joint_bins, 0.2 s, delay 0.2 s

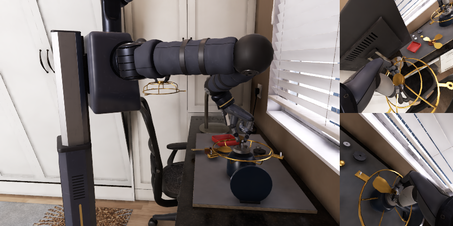R joints 97 56 -117 130 45 -90 113, 474 -276 152, -6 -9 -99, 83 -56 0, 2, tips 17 35 124, 17 58 126, 7 45 63, -10 43 56, -22 42 50. L joints 89 99 -70 135 97 -66 9, 404 321 325, 0 0 -100, -87 49 1, 33, tips 15 -24 124, 23 -71 126, 7 -72 125, -10 -43 56, -22 -42 51. Torso joints 711. Base. Camera -117 -932 454, 41 89 -23, 91 -42 -2

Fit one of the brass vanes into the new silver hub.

127 128 128 128 127 128 129 0 128 128 128 128 128 128 128 128 128 128 128 128 128 128 128 128 128 128 128 128 128 128 48 128 128 128 128 128 128 128 128 128 128 128 128 128 128 128 128 128 128 128
